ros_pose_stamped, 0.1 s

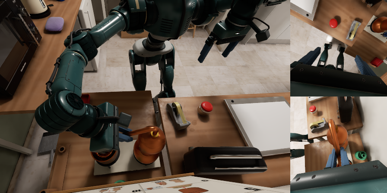R 567 -404 329, 15 54 -83, 97 -26 0, 13. L 416 -11 420, 0 0 -100, 0 -100 0, 110. Base. Camera 688 -442 732, -48 29 -83, 37 92 10
right_pose: {position: {x: 0.5673, y: -0.4035, z: 0.3287}, orientation: {x: -0.759, y: -0.581, z: -0.235, w: 0.179}}
right_gripper: {position: 0.0131}
left_pose: {position: {x: 0.4162, y: -0.0114, z: 0.4203}, orientation: {x: 1.000, y: 0.000, z: 0.000, w: 0.000}}
left_gripper: {position: 0.1100}
base: {forward: 0.0000, left: 0.0000, turn_left: 0.000}

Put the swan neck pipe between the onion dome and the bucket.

right_pose: {position: {x: 0.5673, y: -0.4035, z: 0.3277}, orientation: {x: -0.759, y: -0.581, z: -0.235, w: 0.179}}
right_gripper: {position: 0.0261}
base: {forward: -0.0001, left: -0.0001, turn_left: 0.000}
